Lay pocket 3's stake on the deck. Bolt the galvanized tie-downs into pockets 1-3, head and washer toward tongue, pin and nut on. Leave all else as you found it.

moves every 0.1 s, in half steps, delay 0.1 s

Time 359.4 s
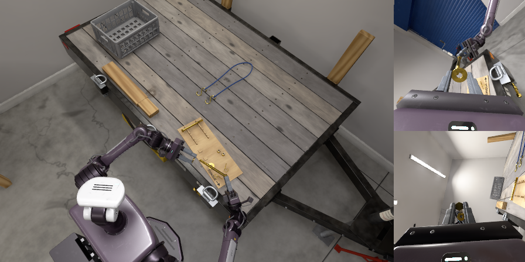C562 R545823356469454583497588547018e530812234 L506812373589525461460583462037e385822366

L526504505499508502500
L529506502499508502500
R498498499 L522504497499506502500
L515502493
L512502489
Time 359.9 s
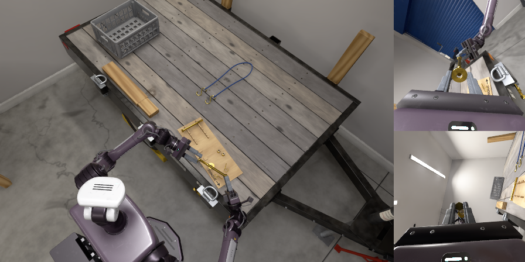C562 R546823356469454583496588547018e530812234 L513813374585526455456582464037e392820371

L513504488
L522506486
L532508481e532508492
L540510478
L540510476
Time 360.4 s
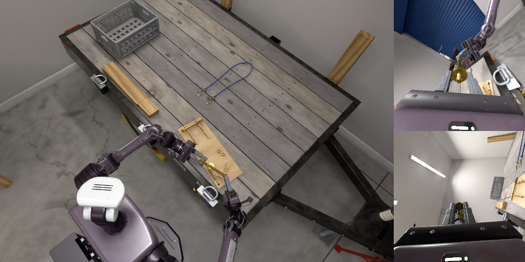C562 R545823356469454583497588547018e530812234 L520815370585525455456583464037e397822370

L533508480
L520504486
L506502494
hold
L498498499
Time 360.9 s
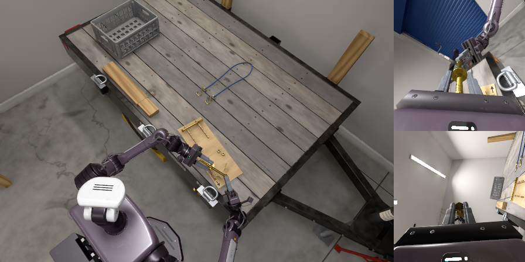C562 R545823356469454583497588547018e530812234 L527817366586526455456583464037e403823369

hold
L499498497500500500513
hold
hold
hold
hold
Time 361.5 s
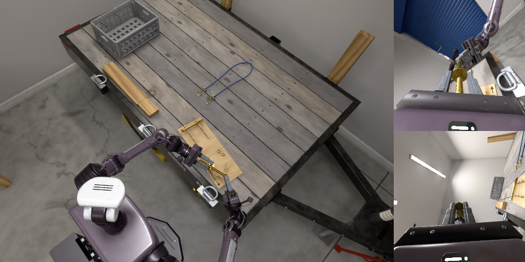C562 R545823356469454583497588547018e530812234 L527817366586526455456582464037e403823369

hold
L496498501
L488496504
L475492510
L455486520
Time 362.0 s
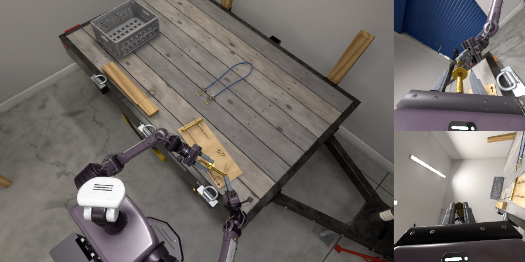C562 R546823356469454583497588547018e530812234 L526817367586526455456582464050e402823369

R499496497 L441482530
R503496491502504501500 L436480531
R508494482501508503500 L445482532498498499500
R522490467501514503500 L470490536493492502500
R536486451501520503500e497492459 L498498544487486506500e508500503
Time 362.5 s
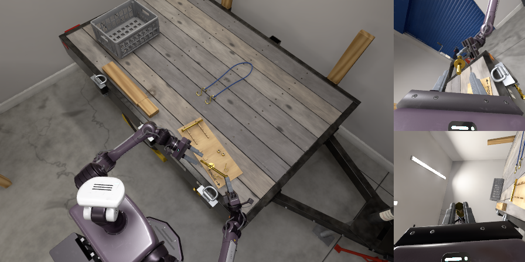C562 R547822354472454584497588547018e530812232 L512813375586525456457582463050e391820371

R546484434501524503500 L523506557479478512500e527502503
R552482425502528501500 L541512571474470514500e538500507
R547482432503526499500 L550516587466462518500e546500508
R538484445501520498500 L554520599461456520500
R526488462501514498500 L554524601459452522500
